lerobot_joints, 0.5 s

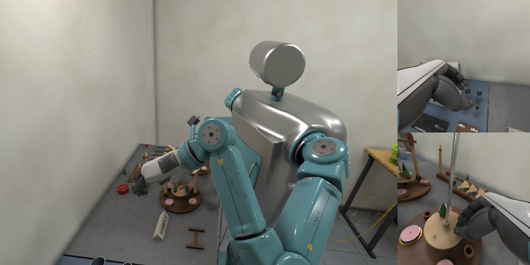R joints -48 28 51 87 104 -65 -48, 127 -523 79, 8 47 -88, 99 -16 0, 14, tips 16 32 125, 21 61 125, 4 60 126. L joints 61 35 -34 128 49 -105 83, 460 131 428, 11 -46 -88, -97 -24 0, 31, tips 15 -23 125, 22 -69 125, 4 -70 125. Torso joints 415. Base. Camera 500 549 784, -31 -84 -44, -95 31 7
{"right_j1.pos": -48.4, "right_j2.pos": 27.6, "right_j3.pos": 51.1, "right_j4.pos": 87.2, "right_j5.pos": 104.1, "right_j6.pos": -64.5, "right_j7.pos": -47.6, "right_grip.pos": 14, "right_thumb_x.pos": 15.8, "right_thumb_y.pos": 31.6, "right_thumb_z.pos": 124.7, "right_index_x.pos": 21.3, "right_index_y.pos": 61.1, "right_index_z.pos": 125.1, "right_middle_x.pos": 3.7, "right_middle_y.pos": 59.5, "right_middle_z.pos": 125.6, "left_j1.pos": 61.4, "left_j2.pos": 35.0, "left_j3.pos": -33.5, "left_j4.pos": 128.3, "left_j5.pos": 49.5, "left_j6.pos": -104.5, "left_j7.pos": 82.8, "left_grip.pos": 33, "left_thumb_x.pos": 15.1, "left_thumb_y.pos": -23.2, "left_thumb_z.pos": 124.6, "left_index_x.pos": 21.5, "left_index_y.pos": -69.5, "left_index_z.pos": 125.0, "left_middle_x.pos": 4.3, "left_middle_y.pos": -69.8, "left_middle_z.pos": 125.2, "t1.pos": 414.8, "forward.pos": 0.0, "left.pos": 0.0, "turn_left.pos": 0.0}

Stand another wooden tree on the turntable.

{"right_j1.pos": -48.5, "right_j2.pos": 27.6, "right_j3.pos": 51.1, "right_j4.pos": 87.2, "right_j5.pos": 104.1, "right_j6.pos": -64.5, "right_j7.pos": -47.6, "right_grip.pos": 17, "right_thumb_x.pos": 15.7, "right_thumb_y.pos": 29.5, "right_thumb_z.pos": 124.9, "right_index_x.pos": 21.3, "right_index_y.pos": 62.8, "right_index_z.pos": 125.2, "right_middle_x.pos": 3.6, "right_middle_y.pos": 61.2, "right_middle_z.pos": 125.9, "left_j1.pos": 61.4, "left_j2.pos": 35.0, "left_j3.pos": -33.5, "left_j4.pos": 128.3, "left_j5.pos": 49.5, "left_j6.pos": -104.5, "left_j7.pos": 82.8, "left_grip.pos": 33, "left_thumb_x.pos": 15.2, "left_thumb_y.pos": -22.6, "left_thumb_z.pos": 124.6, "left_index_x.pos": 21.5, "left_index_y.pos": -70.0, "left_index_z.pos": 125.0, "left_middle_x.pos": 4.3, "left_middle_y.pos": -69.8, "left_middle_z.pos": 125.1, "t1.pos": 414.8, "forward.pos": -0.1, "left.pos": -0.2, "turn_left.pos": 0.0}
